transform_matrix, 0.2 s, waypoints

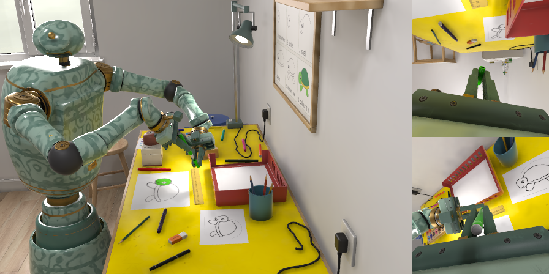R 567 -49 231, 50 48 -73, 21 -88 -43, 12. L 579 1 150, 20 -90 -39, 96 11 25, 11. Base. Camera 1056 -1347 769, -29 89 -35, 95 29 -4
right matrix: 0.841 0.213 0.497 0.567 -0.059 -0.878 0.476 -0.049 0.537 -0.429 -0.726 0.231; gripper: 0.012
left matrix: 0.184 0.962 0.201 0.579 0.424 0.107 -0.899 0.001 -0.887 0.250 -0.389 0.150; gripper: 0.011
base: 0.000 0.000 0.000

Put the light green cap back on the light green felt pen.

right matrix: 0.841 0.212 0.498 0.569 -0.060 -0.878 0.475 -0.044 0.538 -0.429 -0.725 0.222; gripper: 0.000
left matrix: 0.184 0.962 0.201 0.579 0.424 0.107 -0.899 0.001 -0.887 0.251 -0.389 0.150; gripper: 0.000
base: 0.000 0.000 -0.001
